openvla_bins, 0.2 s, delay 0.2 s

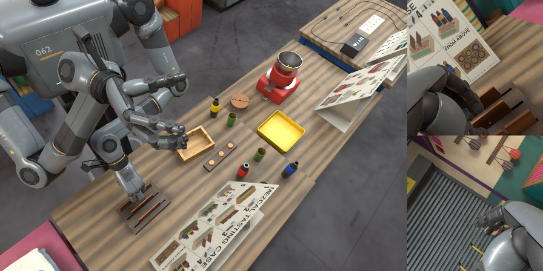R -42 -53 411, 100 -5 -3, 3 86 -51, 96, tips 17 -13 122, 29 106 123, 6 107 125, -18 107 121. L -250 209 877, -4 56 83, -69 -62 39, 20, tips 16 -28 124, 25 -65 125, 6 -65 124, -13 -40 66. Camera 979, 8 -51 -86

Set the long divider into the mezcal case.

128 128 128 128 128 128 255 128 128 128 128 128 128 128 128 128 128 128 128 127 126 135 127 129 130 52 128 128 128 128 128 128 128 128 128 128 128 128
